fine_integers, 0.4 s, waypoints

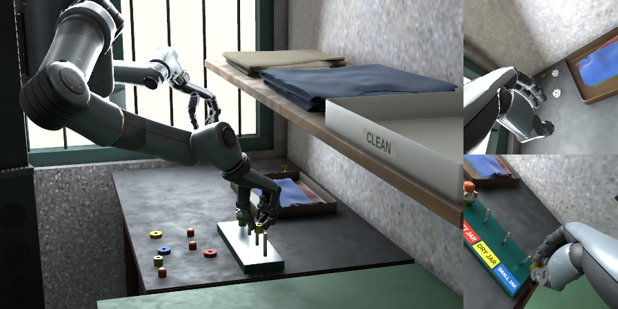R 327 -397 109, 1 -1 -100, 100 -2 1, 10, tips 17 34 123, 25 60 124, 6 60 124, -14 43 56. L 533 211 189, 4 -1 -100, -100 8 -4, 35, tips 17 -21 124, 26 -72 125, 6 -73 124, -15 -73 121. Base. Camera -443 -1588 633, 49 83 -26, 86 -51 -1
32702,-39697,10902,22352,21890,-8,975,1701,3372,12297,2472,6033,12426,560,5962,12417,-1359,4310,5595,53274,21148,18937,-21131,22874,-554,3545,1689,-2058,12380,2584,-7235,12455,560,-7270,12444,-1493,-7324,12141,0,0,0

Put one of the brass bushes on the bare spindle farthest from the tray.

34816,-38549,10634,22412,21948,-52,0,1884,5207,11598,2376,5047,12069,560,4965,11974,-1349,4314,5587,53281,21153,18926,-21133,22877,-553,3528,1700,-2052,12381,2581,-7242,12453,560,-7234,12438,-1489,-7281,12136,-1,0,3
